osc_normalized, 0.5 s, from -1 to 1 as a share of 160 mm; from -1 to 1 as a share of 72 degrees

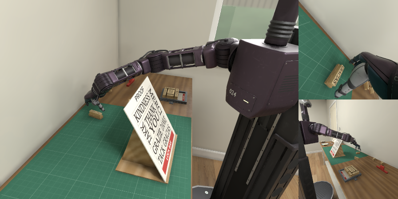R 571 -404 861, -23 -25 -94, 73 -68 0, 55, tips 12 -7 104, 13 86 105, 5 36 62, -8 33 55, -18 33 50. Base. Camera 610 432 1363, -31 -82 -48, -94 32 7

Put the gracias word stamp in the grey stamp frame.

[-0.005, -0.004, -0.174, 0.001, 0.003, 0.000, -0.20, 0.000, 0.035, 0.009, 0.000, -0.033, 0.006, 0.000, 0.006, 0.003, 0.000, 0.007, -0.003, 0.000, 0.000, 0.000, 0.000, 0.000, 0.000]
